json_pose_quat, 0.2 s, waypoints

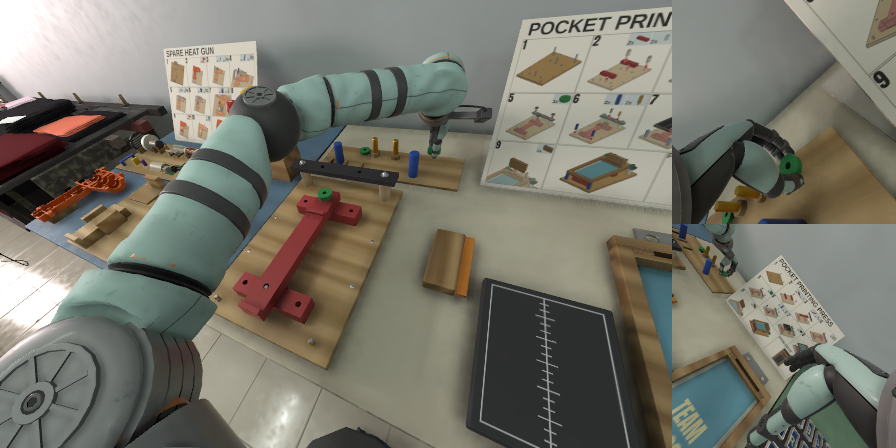R 540 -273 1084, 0 0 -100, 94 34 0, 81, tips 13 -10 103, 18 89 104, 3 90 105. L 742 214 903, 0 0 -100, -94 -34 0, 22, tips 13 -21 104, 20 -55 105, 5 -57 105. Base. Head 36 35. Camera 202 51 1252, 49 49 -72, 57 -81 -16
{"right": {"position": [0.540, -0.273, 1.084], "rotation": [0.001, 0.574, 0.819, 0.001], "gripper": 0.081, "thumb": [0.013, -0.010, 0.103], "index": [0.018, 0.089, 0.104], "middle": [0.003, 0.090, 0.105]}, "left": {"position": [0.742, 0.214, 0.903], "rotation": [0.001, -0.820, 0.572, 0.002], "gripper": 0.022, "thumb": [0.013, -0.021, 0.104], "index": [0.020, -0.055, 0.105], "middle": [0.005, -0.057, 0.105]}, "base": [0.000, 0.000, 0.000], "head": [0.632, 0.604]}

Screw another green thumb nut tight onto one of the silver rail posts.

{"right": {"position": [0.540, -0.273, 1.085]}, "left": {"position": [0.741, 0.215, 0.926], "gripper": 0.008, "thumb": [0.014, -0.030, 0.102], "index": [0.019, -0.050, 0.104], "middle": [0.005, -0.052, 0.104]}}
